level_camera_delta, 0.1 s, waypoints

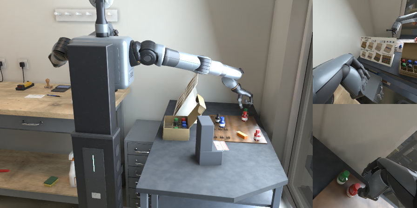R 575 613 1730, 13 99 2, 99 -13 -6, 21, tips 17 20 124, 26 72 125, 6 44 75, -13 41 67. L -187 328 1803, 14 95 -29, -74 -9 -67, 0, tips 24 -44 80, 23 -47 124, 6 -44 75, -13 -40 67. Base. Camera 723, 0 33 94, 100 0 0

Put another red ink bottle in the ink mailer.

R500506500501500499501t500499500i500500500m500500500r500500500 L499500499499499500500t501501500i500500500m500500500r500500500 B500500500
